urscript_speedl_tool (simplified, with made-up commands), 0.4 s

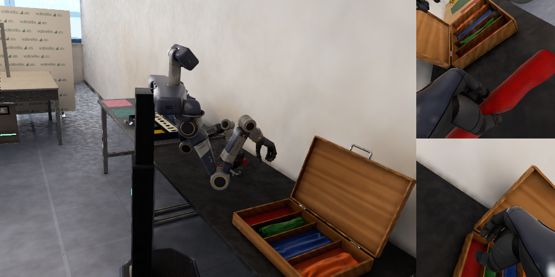R 332 657 1524, 9 100 3, 91 -9 40, 24, tips 15 27 124, 21 66 125, 4 66 125, -13 67 122, -28 69 109. L 204 806 1733, -3 100 -3, -54 0 84, 24, tips 22 -20 126, 22 -61 128, 2 -57 128, -13 -56 122, -27 -49 108. Base. Camera 1799, 3 35 94, 100 -8 0

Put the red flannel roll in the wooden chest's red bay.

right: speedl(in_tool([0.001, 0.001, 0.000, 0.00, 0.00, 0.00]), a=5)
right: rq_move(192)
right: set_thumb([0.000, 0.000, 0.000])
right: set_index([0.000, 0.000, 0.000])
right: set_middle([0.000, 0.000, 0.000])
right: set_ring([0.000, 0.000, 0.000])
right: set_little([0.000, 0.000, 0.000])
left: speedl(in_tool([-0.001, 0.001, 0.000, 0.00, 0.00, 0.00]), a=5)
left: rq_move(231)
left: set_thumb([0.000, 0.000, 0.000])
left: set_index([0.000, 0.000, 0.000])
left: set_middle([0.000, 0.000, 0.000])
left: set_ring([0.000, 0.000, 0.000])
left: set_little([0.000, 0.000, 0.000])
set_base([0.022, -0.039, -0.046])
